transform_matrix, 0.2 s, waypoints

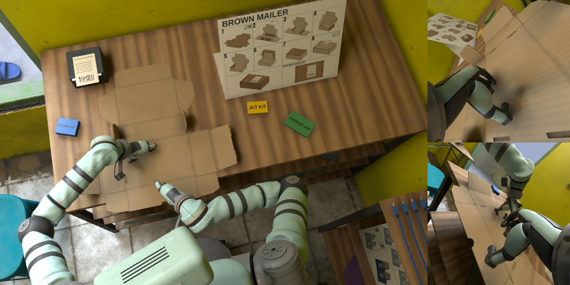R 334 7 58, 19 13 -97, 82 52 23, 32, tips 13 9 91, 13 70 92, 5 36 62. L 491 70 1, -1 3 -100, -36 93 3, 31, tips 13 -9 91, 13 -69 90, 5 -37 62. Base. Camera 76 -74 1296, 31 -7 -95, -19 -98 2
right matrix: -0.531 0.825 0.194 0.334 0.847 0.516 0.127 0.007 0.005 0.232 -0.973 0.058; gripper: 0.032; thumb: 0.013 0.009 0.091; index: 0.013 0.070 0.092; middle: 0.005 0.036 0.062
left matrix: -0.934 -0.356 -0.006 0.491 -0.356 0.934 0.028 0.070 -0.004 0.028 -1.000 0.001; gripper: 0.031; thumb: 0.013 -0.009 0.091; index: 0.013 -0.069 0.090; middle: 0.005 -0.037 0.062
base: 0.000 0.000 0.000

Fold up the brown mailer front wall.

right matrix: -0.479 0.852 0.214 0.323 0.878 0.465 0.114 0.012 -0.002 0.242 -0.970 0.039; index: 0.012 0.070 0.092; middle: 0.005 0.037 0.063
left matrix: -0.937 -0.349 -0.012 0.491 -0.349 0.937 0.035 0.070 -0.001 0.037 -0.999 -0.010; gripper: 0.032; thumb: 0.012 -0.009 0.091; index: 0.013 -0.069 0.092
